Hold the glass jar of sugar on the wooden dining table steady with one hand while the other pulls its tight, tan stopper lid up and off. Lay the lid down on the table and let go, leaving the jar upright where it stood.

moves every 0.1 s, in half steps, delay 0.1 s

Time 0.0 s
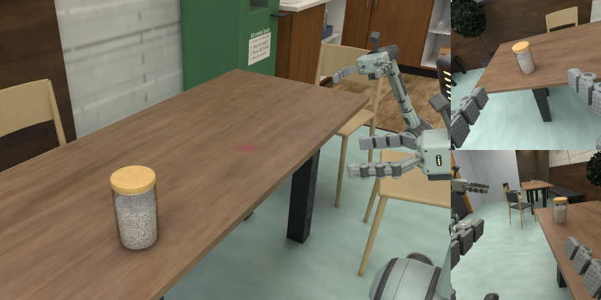C527 R593597547439507421427533560116e675666598 L559592421412529539542506591116e613640343

hold
L493506502
L482514506
L461530515502498500500
L438550524502496500500
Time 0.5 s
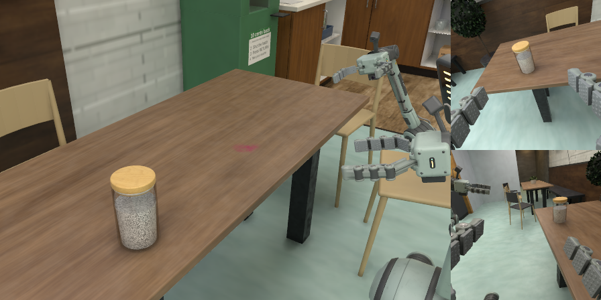C527 R594597547439507421427533560116e675666598 L555594422412529538542506591116e614641342

L427560529
L424562531502498500500
L423560528502496500500
L423560528502496500500e485486502
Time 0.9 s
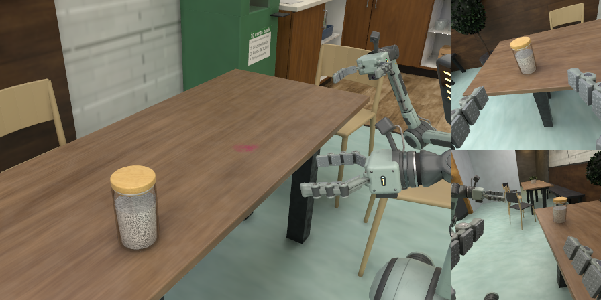C527 R594597547438507421427533560116e675666598 L539607428411528536539505592116e618641342

L422560530e474488504
L422560530502498500500e465484508
Re500500500 L422560530504496501500e456484510
L422560530e448486512
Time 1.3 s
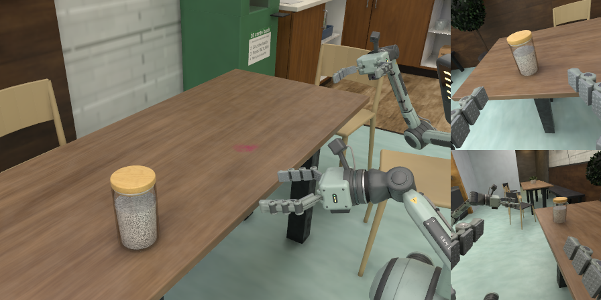C527 R594597547438507422427533560116e675666598 L521621435411528535537504593116e612638343

L421558530502496500500e438490516
L418556531502496500500
L418556531502496500500
L416554531502496500500
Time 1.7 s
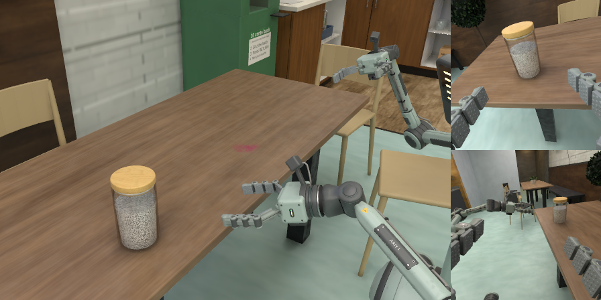C527 R593597547438507422427533560116e675665598 L503634442410527533535502594116e599635347

L414550530
L414548530502498500500
L419542527504496501500
L426534525
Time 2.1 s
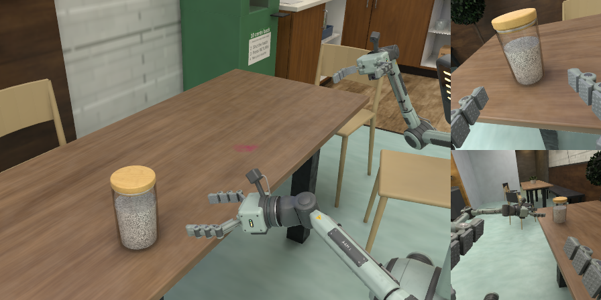C527 R593597547438507422427533560116e675666598 L485645448409527531533501594116e584635354

L441522521502498500500
L462514513502498500500
L480506505
L493502502500498500500
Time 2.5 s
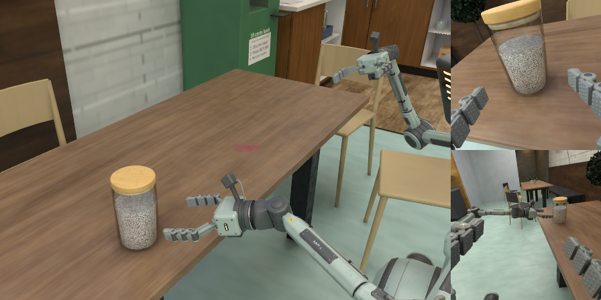C527 R593597547438507422427533560116e675666598 L474649452408526530531500595116e575636361

hold
hold
L498500500
L487502503
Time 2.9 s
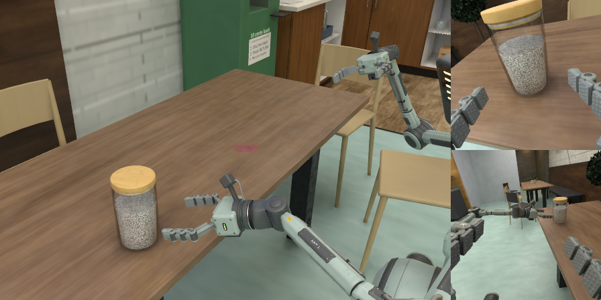C527 R593597547439507421427533560116e675666598 L473649452408526529530500595116e574636362

L471508507
L451514517
L433518521
L429520522e459502541
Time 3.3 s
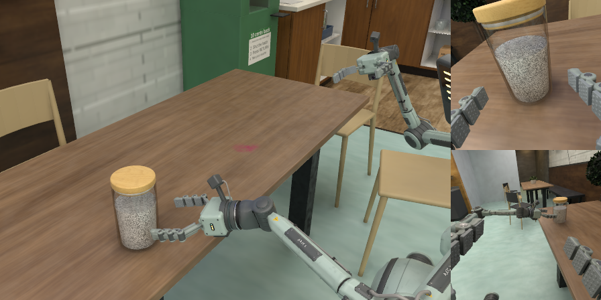C527 R593597547438507421427533560116e675666598 L465652455408526530531500595116e570637365

L433518521
L444512517
L457514514
L473508510
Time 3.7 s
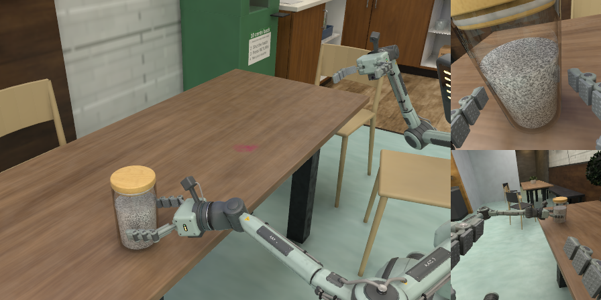C527 R593597547438507421427533560116e675665598 L451655459408526530531500595116e562638375

L484504504
hold
L498500500
hold
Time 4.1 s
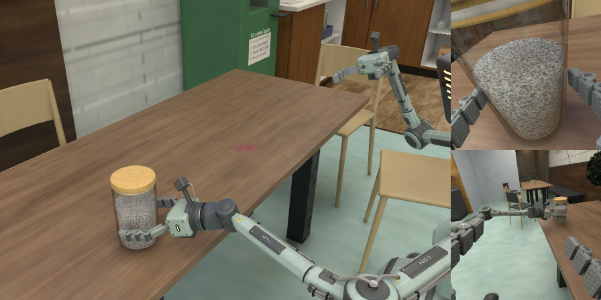C527 R593597547438507421427533560116e675665598 L448656460408526530531500595116e560639378

hold
L500500500500500500460
L500500500500500500460
L500500500500500500460
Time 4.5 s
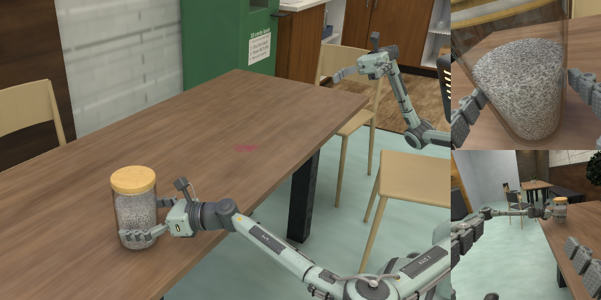C527 R593597547439507421427533560116e675665598 L448656460408526529531500595116e560639378

hold
hold
L500500500500500500460
L500500500500500500460
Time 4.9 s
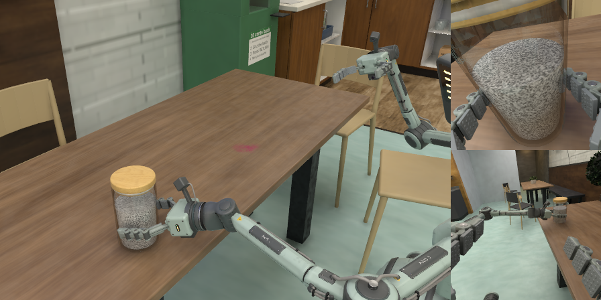C527 R593597547439507421427533560116e675665598 L448656460408526529531500595098e560639378

L500500500500500500490
R498500500 L500498500500500500490
R487500495503504497500 L500492500500500500490
R471500491505508495500 L500482502
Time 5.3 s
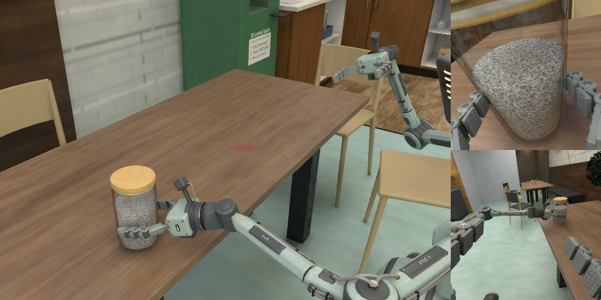C527 R593597547438507422427533560116e675665598 L448656460408526529531500595097e560639378

R447500481511512490500 L506474510
R426500474515518487500 L517468523
R417498469515520487500 L536474546
R415500471515520487500 L551478562
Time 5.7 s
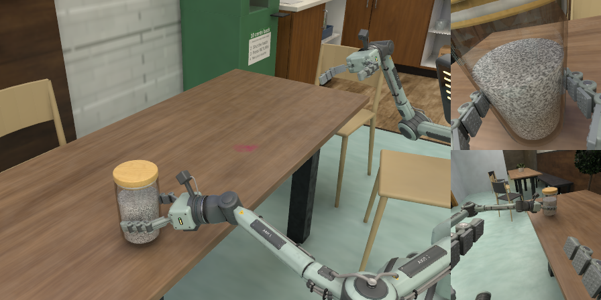C527 R579597542432520430437532571116e669657599 L450653463408527529530500595097e559638378

R415502471515522487500 L558486576
R415502471515522487500 L559488576e480498532
R414502473516522485500 L560492581e479500536
R414504473516522485500 L560492581e478502540
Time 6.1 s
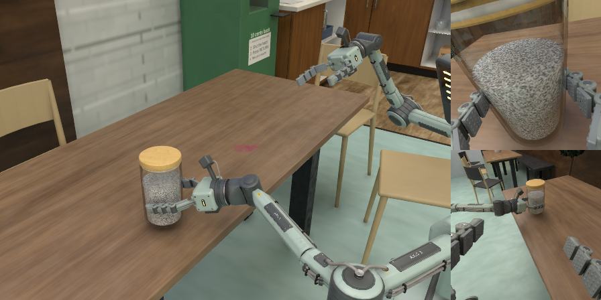C527 R559598536425535444452529583116e655643596 L463652480408526529530500595097e556639384

R415504471517520488500 L561492579e476500548
R415508471517520488500 L561492579e477502550
R416510473515522487500e436446449 L561492579e474504557
R416514475515522487500 L561494579e477498560
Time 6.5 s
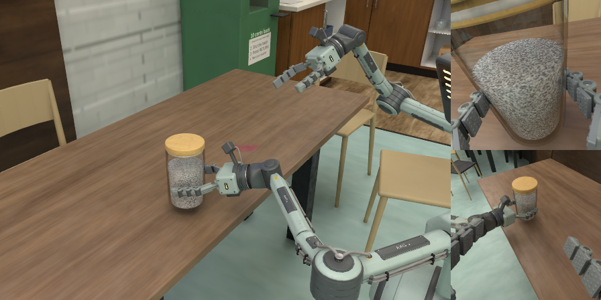C527 R540599529423550461468522592116e641629588 L476652498408526529530500595097e551639395

R413520477515520487500 L559496578
R417520476515520487500 L559492576
R421530478517522488500 L555496569
R422540483517522488500 L545504559
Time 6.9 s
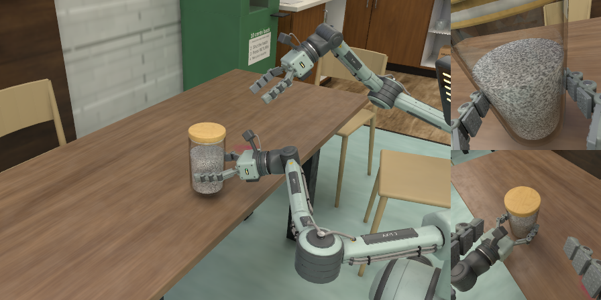C527 R521604524424562479485514598116e627618573 L489652515408526529530500595097e546640410

R433544490515520487500 L531512541
R448542493515518489500 L520514526502502500500
R466532496512514493500 L510510511
R482520500507510496500 L503506503
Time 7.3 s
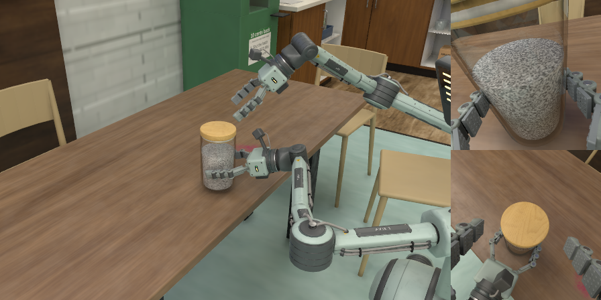C527 R507613522429571498499502600116e618611557 L495656523408526530531500595097e544642420

R494508501 L502500499
hold
R502502499500500500500
hold
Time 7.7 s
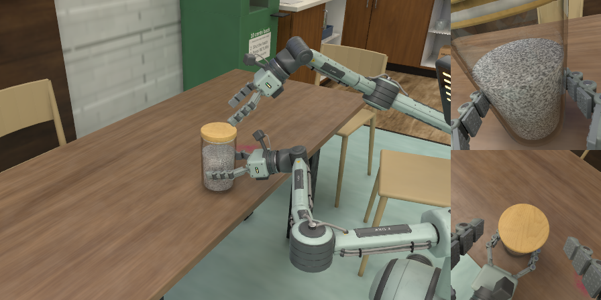C527 R505615522430572502503500600116e616611553 L495656523408526530531500595097e544642420

hold
hold
R490506500
R479516501
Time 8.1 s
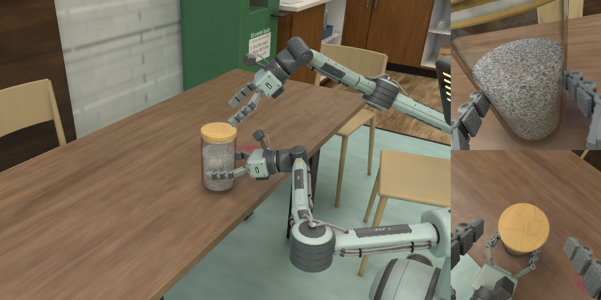C527 R505615522430572502503500600116e616611553 L495656523408526530531500595097e544642420

R469528501
R465536502
R471540499502500500500
R484536500
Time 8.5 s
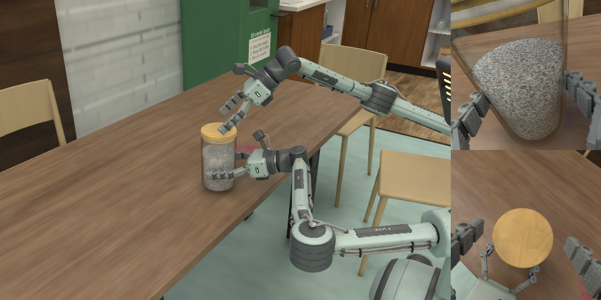C527 R498623523431572502503500600116e614613549 L495656523408526530531500595097e544642420

R492524498
R498512500
R502504500
R502500500
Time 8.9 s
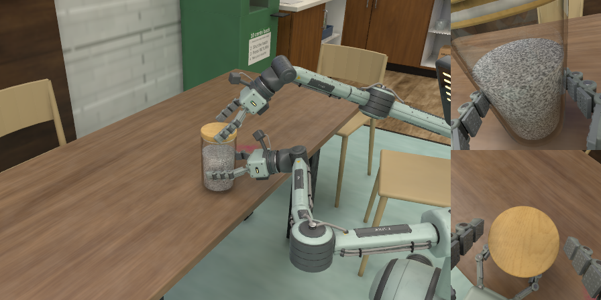C527 R496628523431572502503499600116e613616548 L495656523408526530531500595097e544642420

R500500500
hold
R500498498500500500460
R500498498500500500460
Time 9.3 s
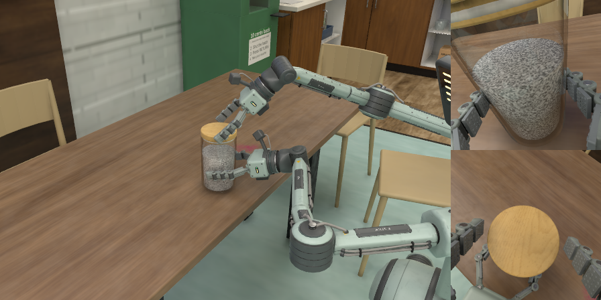C527 R496628523431572502503500600116e613616549 L495656523408526530531500595097e544642420

R500498500500500500460
hold
R502500499500500500460
R502500499500500500460
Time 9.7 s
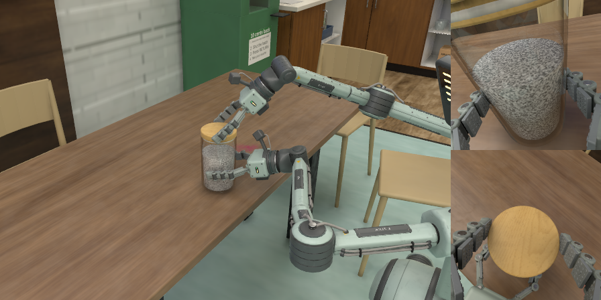C527 R496627523431572502503500600099e613616548 L495656523408526530531500595097e544642420

R500500500500500500490
R500498500500500500490
R500494502498500500490
R500488502
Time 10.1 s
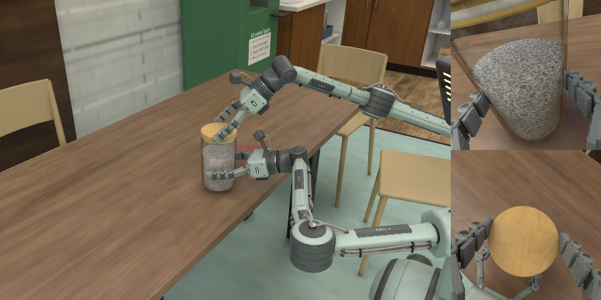C527 R496627522431572502502499600097e613616548 L495656523408526530531500595097e544642420

R500484500
R500478500
R502472500
R502468499
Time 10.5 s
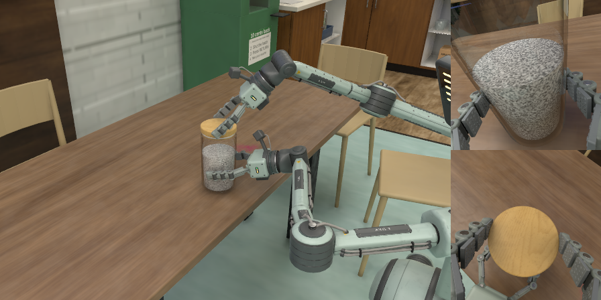C527 R496623523431572502502500600097e613614547 L495656523408526530531500595097e544642420

R500470498
R500480498502502500500
hold
hold
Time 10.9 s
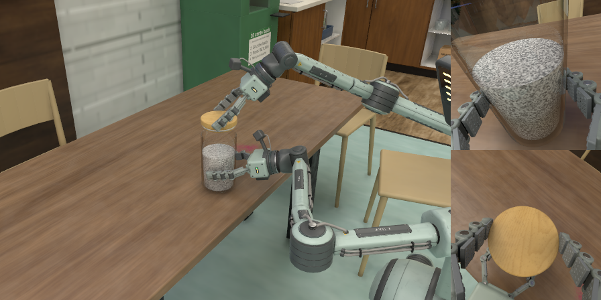C527 R496618522431572503503500600097e613610543 L495656523408526530531500595097e544642420

hold
R500496516 L500488500
R502494535 L499480498
R504490567500504500500 L494472490
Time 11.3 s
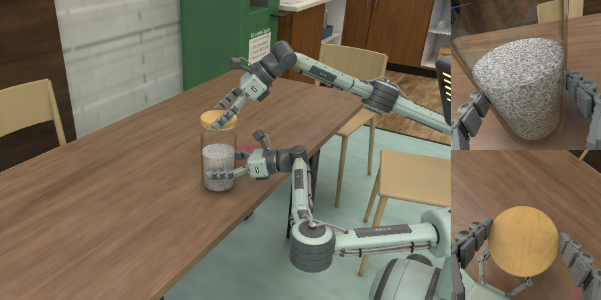C527 R496618525431572503503499600097e613610544 L495656523408526530531500595097e544642420

R506488592500506500500 L487472478
R505494604500506500500 L469478457500500502500
R505502604500506502500 L454486437
R506512602500508500500 L444490425e515490432
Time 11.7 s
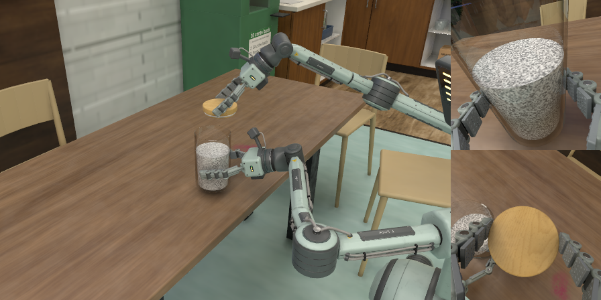C527 R497617546431572505507500600097e615610550 L490652516408526530531500595097e545641414

R506524600500508500500 L445494423e518488426
R505546588502506500500 L443494420
R504566575502506500500 L443496420
R503582554500508500500 L443492420
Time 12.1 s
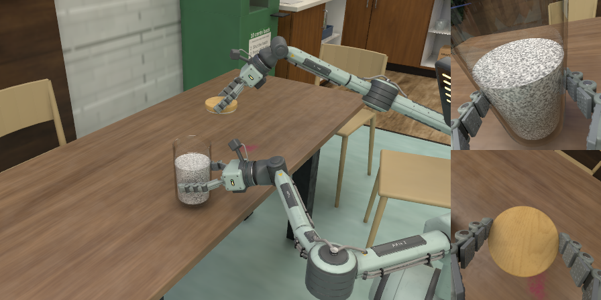C527 R498625567431572509512499599097e618614558 L476652499408526530531500595097e549639398

R502594533500506500500 L445494423
R502602519500506500500 L443494422
R503600511 L443494422500498500500
R503588505500502500500 L443492420e521490464
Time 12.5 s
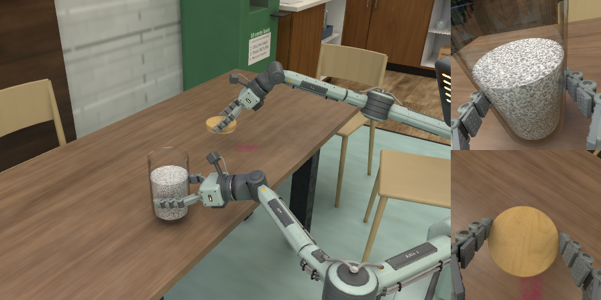C527 R498647574432572512517499598097e621626567 L463652481408526530531500595097e554639386

R502574500e507546514 L447494423e520490468
R502558499 L452498428e516498475
R502548500 L459504440e510500484
R502530500 L471508460e506502491
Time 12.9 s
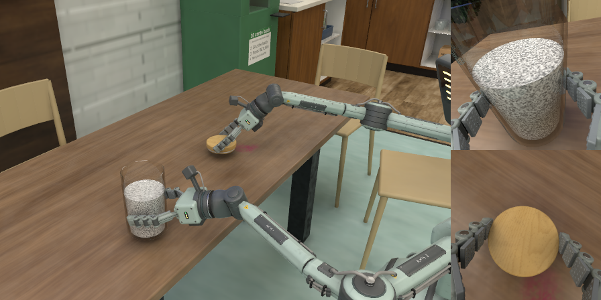C527 R498663574432572513518499598097e623637571 L451653465408526530531500595097e559638379

R502514499 L485512476e503502495
R502504499 L496512491
L500506498
hold
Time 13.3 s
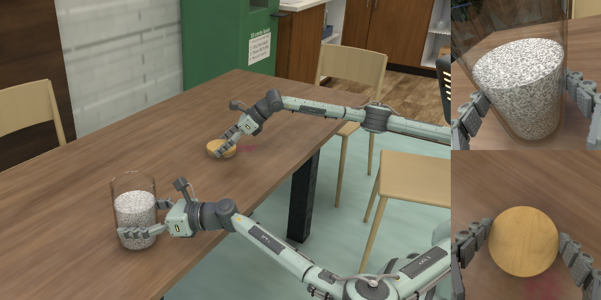C527 R498666574432572513518499598097e623639572 L447656460408526529530500595097e560639378

R500504500498502500500
hold
L502500500
R502504500500500500519 L502504500500500500519
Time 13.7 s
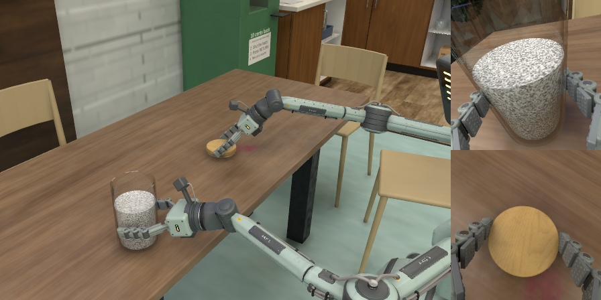C527 R498666574432572513519499598097e623639571 L447656460408526529530500595097e560639378

hold
R500504500
hold
hold
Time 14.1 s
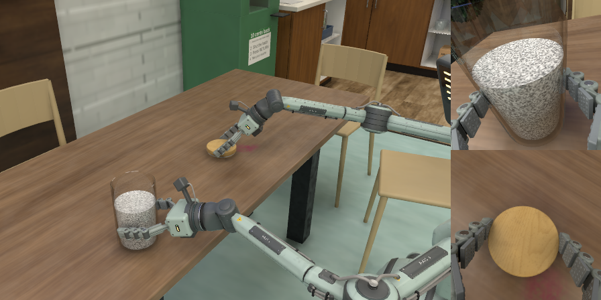C527 R498666574432572514519499598098e623639572 L448656460408525530530500595103e560639378

hold
hold
L498500500
R500498500 L502500499
